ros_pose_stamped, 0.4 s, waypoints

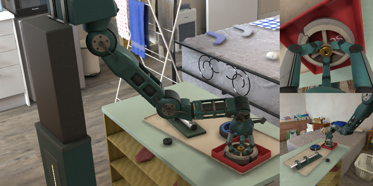R 526 -235 38, 0 0 -100, -80 -61 0, 25, tips 0 -21 151, 18 10 151, -18 11 151. Base. Camera -615 -1295 998, 49 77 -41, 82 -57 -7
pose: {position: {x: 0.5263, y: -0.2351, z: 0.0384}, orientation: {x: 0.896, y: -0.444, z: -0.001, w: 0.001}}
gripper: {position: 0.0255}
thumb: {thumb_x: 0.0000, thumb_y: -0.0210, thumb_z: 0.1514}
index: {index_x: 0.0181, index_y: 0.0104, index_z: 0.1511}
middle: {middle_x: -0.0184, middle_y: 0.0106, middle_z: 0.1515}
base: {forward: 0.0000, left: 0.0000, turn_left: 0.000}

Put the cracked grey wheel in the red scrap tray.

pose: {position: {x: 0.5263, y: -0.2353, z: 0.0357}, orientation: {x: 0.896, y: -0.444, z: 0.001, w: 0.001}}
gripper: {position: 0.0283}
thumb: {thumb_x: 0.0000, thumb_y: -0.0223, thumb_z: 0.1515}
index: {index_x: 0.0191, index_y: 0.0105, index_z: 0.1511}
middle: {middle_x: -0.0194, middle_y: 0.0106, middle_z: 0.1514}
base: {forward: 0.0001, left: 0.0000, turn_left: 0.000}
